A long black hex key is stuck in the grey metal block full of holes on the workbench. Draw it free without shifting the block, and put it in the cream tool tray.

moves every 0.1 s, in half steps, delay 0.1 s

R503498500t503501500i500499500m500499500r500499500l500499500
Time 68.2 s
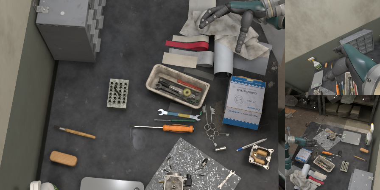C571 R548781386444540428418485555096t515488623i521606624m504606625r487607622l472604602e595841441

Rt500516501i500498500m500484500r500489501l501487506
Rt499528502i501484504m500478501r499478503l498484507
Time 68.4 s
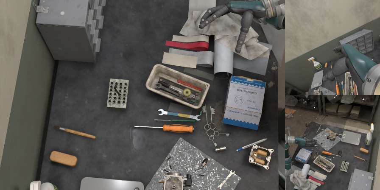C571 R548781386444540428418485555096t517490623i521604625m504605625r487606622l472603603e595841441

R503500497t498527500i502478503m499483502r497478502l496480506
Ri502477503m500479497r498478500l497480504
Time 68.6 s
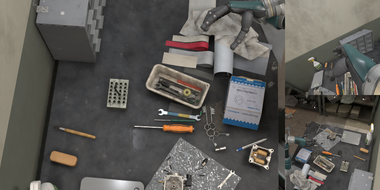C571 R548781386444540428418485555068t515509625i522596627m504588626r487590624l471590609e595841441

Ri501477500m501479495r500479497l499480502
Ri500478497m501480494r502479496l503481500
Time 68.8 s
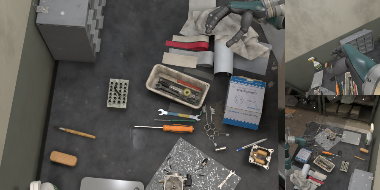C571 R548781386444541428418485555045t515519624i523580628m504576625r485577624l468577611e595841441

Ri499478496m501481492r503480494l506482498
Ri498479493m500482490r503481492l507483496
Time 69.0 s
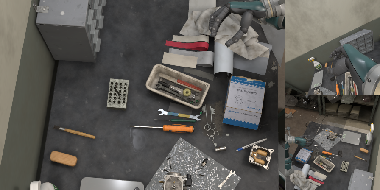C571 R548781386444541428418485555029t515520624i523564626m505564621r487563621l470564611e595841441

Ri497480491m500483489r502482490l507484494
Ri498484492m501485488r502483489l506484493
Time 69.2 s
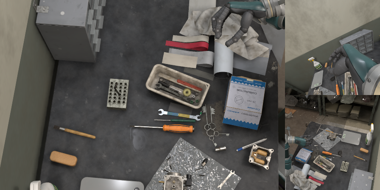C571 R548781386444541428418485555016t515520624i522551622m505551614r489550615l475553608e595841441

Ri499489492m500487486r502485487l506485491
Ri499494494m500488486r502486486l506486490
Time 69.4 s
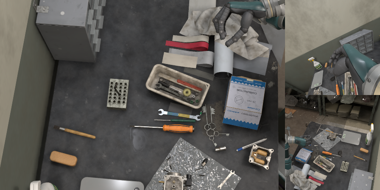C571 R548781386444541428418485555006t515520624i521540617m505541606r490539608l479542604e595841441

Ri499496495m500490485r502488485l504490491
Ri499497494m500492485r501491485l504494492
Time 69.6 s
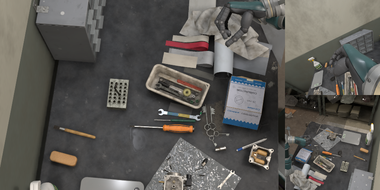C571 R548781386444541428418485555000t515520624i520536612m505533596r491530598l481534597e595841441

Ri499497494m500496488r501495488l503497494
R504498498i500497494m500499491r500498491l503499495
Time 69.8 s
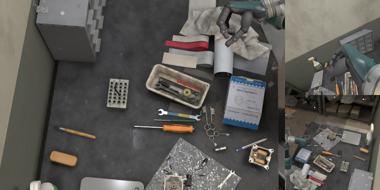C571 R548781386444541428418485555000t515520624i519534608m505528586r492525589l482529592e595841441

Ri500497494m500501493r500500492l503499495
R504498498i500498494m500502494r500500493l503500495
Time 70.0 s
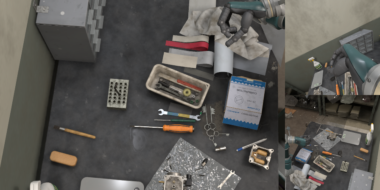C571 R548781386444541428418485555000t515520624i519532604m505528581r492524584l482528588e595841441

R504498498i500498494m500503494r500501493l503500495
Ri500499494m500503495r499501493l502500495
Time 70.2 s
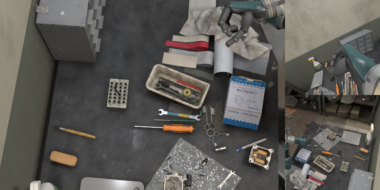C571 R548781386444541428418485555000t515520624i519530600m505530576r492524580l482527585e595841441

Ri500499494m500503495r499502494l502500494
R499498494500498500500i500500494m500504495r499502494l502500494
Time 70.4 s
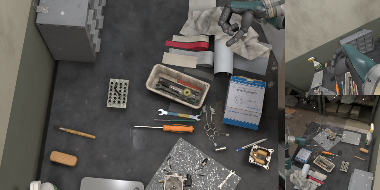C571 R548781385444541428418485555000t515520624i519530596m505532573r492525575l482527581e595840441

R492498488500496500500i500500494m500504495r499503495l502501494
R478500480498492499500i500500494m500504496r499503495l502501494
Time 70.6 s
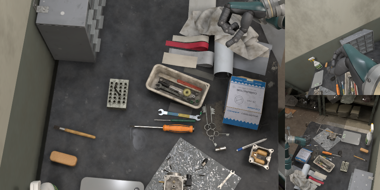C571 R547780385445541427417485554000t515520624i519529592m505535569r492527571l482527577e595840441

R467502471498488496500i500500494m500504496r499503495l502501494e504496508
R457506461497484495500i500501494m500504497r499504495l502501494e506490512
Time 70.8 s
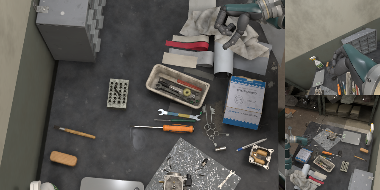C571 R544781382448541425415486552000t515520624i519529588m505537566r491529567l482527574e595840442

R446512452495482493500i500501494r499504496l502502494e506488512
R436522446493480492500i500502494r499504496l501502495e504488511
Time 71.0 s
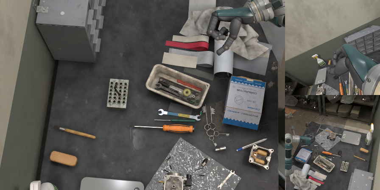C571 R539782378453541422412489546000t515520624i519530583m505540564r491532564l482528570e595838443

R427536444492480491500i500502495r499504496l501502495e504486511
R419550445489482488500i500502495r500504497l501502495e503482512
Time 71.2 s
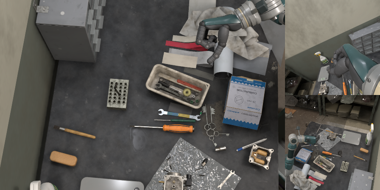C571 R532785372461540417409493540001t515520624i519531579m505540564r490534561l482529567e595836444

R413566446487484487500i501502495r500503498l500502495e503478512
R411582454487488487500i501502495l500503495e501478511
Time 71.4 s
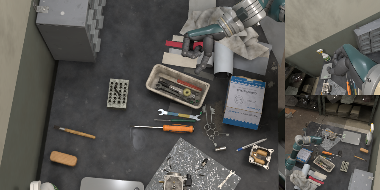C571 R523791366468539413406499534002t515520624i519532576m505540564r490537559l481530564e596834446

R409600466487492487500i501503495l500503496e501476511
R413616481487496487500i500503495l500503496e500476510
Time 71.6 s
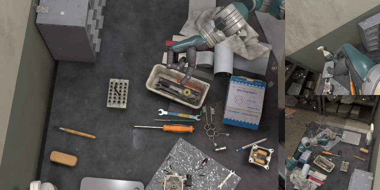C571 R513801361474536411405505530003t515520624i520534573m505540564r490538558l481532560e596831447

R417626498489502488500i500503496l500503496e500474510
R425634517492506491500i500504496l499503496e498474509
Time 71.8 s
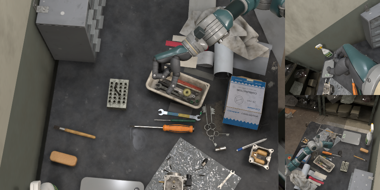C571 R504814359477534409405511529004t515520624i520536569m505540564r490538558l480534558e595828449

R434636537495508493500i501504496l499503497e497472507
R445634553497510495500i501504496e498476506
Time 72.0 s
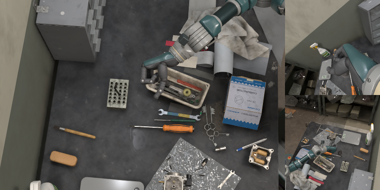C571 R495828362476532409406515530005t515520624i520539567m505540564r490538558l479536555e595824449

R456624567498510499500e495476503
R468612575503510503500i500501499e495476503
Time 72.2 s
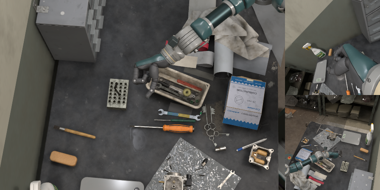C571 R489843368473532409407516533006t515520624i521541564m505540564r490538558l479537554e595822450

R477596579506510505500e492476501
R487578577506508505500
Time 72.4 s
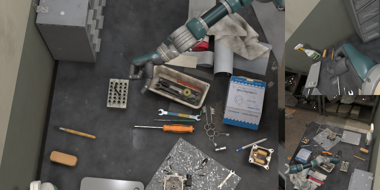C571 R486855377469533411408514537006t514520624i521542564m505540564r490538558l479538554e594819451

R494562572506506505500
R498548563506506505500
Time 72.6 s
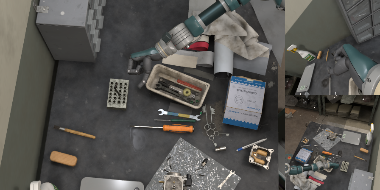C571 R484863386467534412409512539006t514520624i521542564m505540564r490538558l479538554e594817451

R503534551506504505500
R505522535505502504500
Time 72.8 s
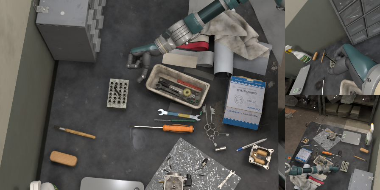C571 R484868392464535413409509541006t514520624i521542564m505540564r490538558l479538554e594816451

R505508519e494488498
Re494490498
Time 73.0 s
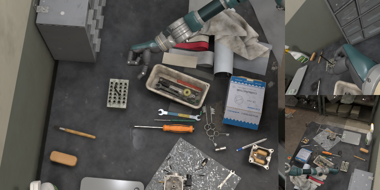C571 R484870396464536414409507541006t515520624i521542564m505540564r490538558l479538554e594816451

hold
hold
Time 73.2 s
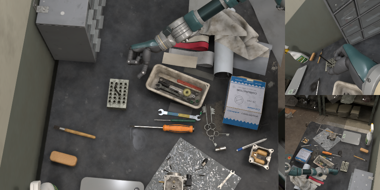C571 R484870396464536414409507541006t515520624i521542564m505540564r490538558l479538554e593815451

hold
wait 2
R507494501t501501500
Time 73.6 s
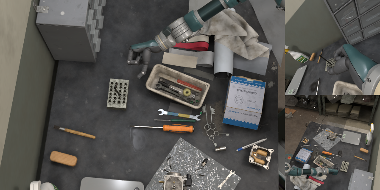C571 R484870396464536414409507541006t515520624i521542564m505540564r490538558l479538554e593815451

hold
hold
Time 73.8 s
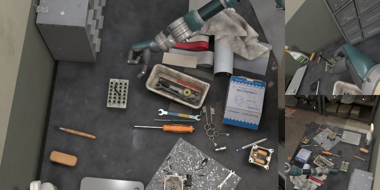C571 R484869396464536414409507541006t515520624i521542564m505540564r490538558l479538554e593815451

hold
R499500494
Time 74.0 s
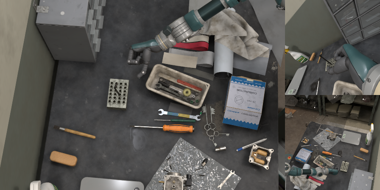C571 R484870396464536414409507541006t515521624i521542564m505540564r490538558l479538554e594815451

R492504488500502503500
R482508478
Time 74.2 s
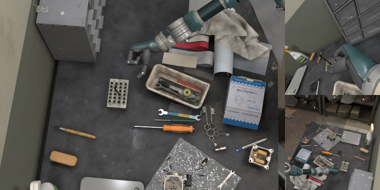C571 R483870396463536414409507542006t515521624i521542564m505540564r490538558l479538554e593815451

R475514467500504503500
R467512461500504503500
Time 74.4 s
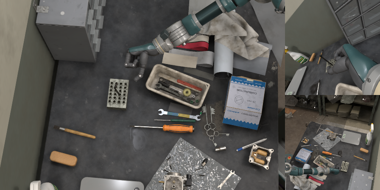C571 R480871393462536415410506542006t515521624i521542564m505540564r490538558l479538554e592819449

R468514454500504503500
R469506452
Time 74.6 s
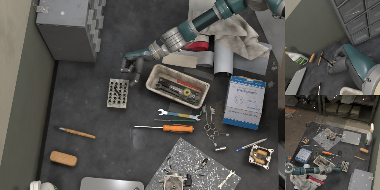C571 R476873389461536415410505544006t515521624i521542564m505540564r490538558l479538554e590825445

R475506454
R480498461
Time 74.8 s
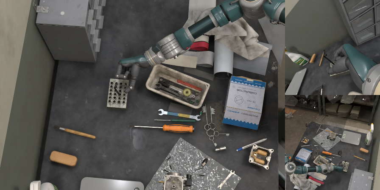C571 R472874383460535415410505544006t515521624i521542564m505540564r490538558l479538554e588829441

R488498467
R494498475
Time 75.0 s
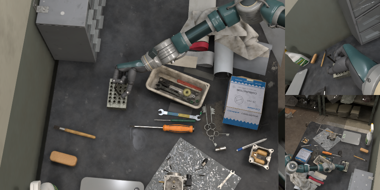C571 R470875380460536416410505544006t515521624i521542564m505540564r490538558l479538554e585831437

R498498483
hold
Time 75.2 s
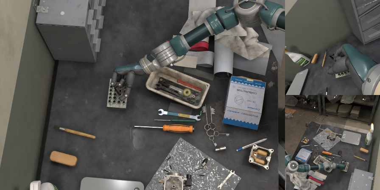C571 R469875377460535415411505544006t515521624i521542564m505540564r490538558l479538554e584832435

hold
hold
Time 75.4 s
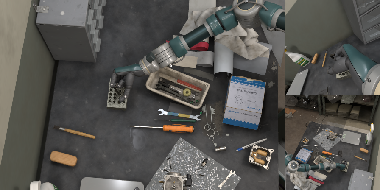C571 R468875377460535416411505545006t515521624i521542564m505540564r490538558l479538554e583833434

hold
R505496497t500493501
Rt500492500
Rt500509500
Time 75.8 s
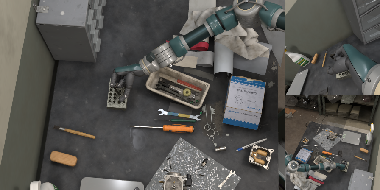C571 R468875377460535416411505545007t515519624i521542564m505540564r490538558l479538554e583833434

Rt501532496
Rt504542491
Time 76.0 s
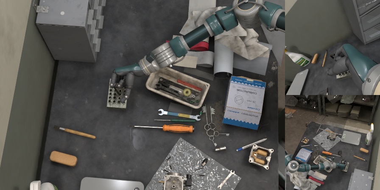C571 R468875377460536416411505545009t515517625i521542564m505540564r490538558l479538554e583833434

Rt507542483
Rt506529483
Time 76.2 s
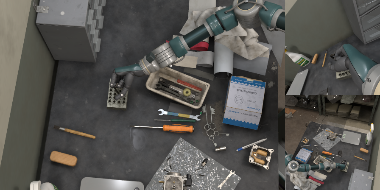C571 R468875377460536416411505545000t516544621i521542564m505540564r490538558l479538554e583833434

Rt505519485
Rt505521483
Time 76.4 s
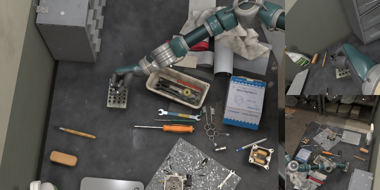C571 R468875377460536416411505545000t519560614i521543563m505541564r490538558l479538554e583833434

Rt507522483
Rt505521484
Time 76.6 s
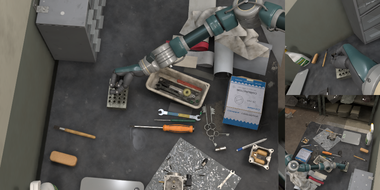C571 R468875376460536416411505545000t519563611i521544563m505541564r490538558l479538554e583833434

Rt503520484
Rt501520484
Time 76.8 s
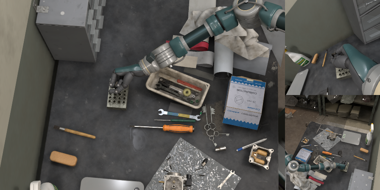C571 R468875377460536416411505545000t520565610i522545563m505541564r490538558l479538554e583833434

hold
R506492499
R506488499
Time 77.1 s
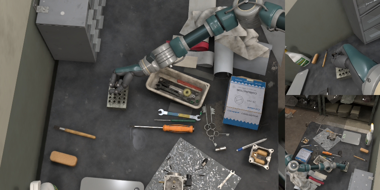C571 R468875377460535416411505545000t517565610i522546563m505541564r490538558l479538554e583833434

R507482501
R507476501t503520483
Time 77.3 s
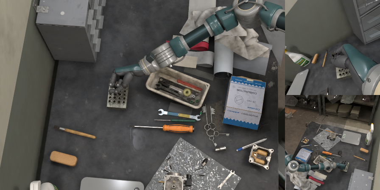C571 R468874377460536416411505545000t517565610i522546563m505541564r490538558l479538554e584833434

R507472501
R507464498
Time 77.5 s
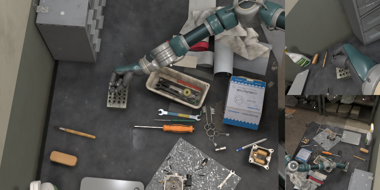C571 R468873377460536416411505545000t517565610i522546563m505541564r490538558l479538554e584832435

R507460498
R508460499502500501500
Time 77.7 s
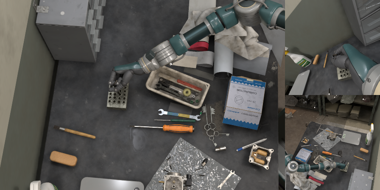C571 R468870377460535415411505545000t516565610i522546563m505541564r490538558l479538554e584831436

R508462499
R510470498
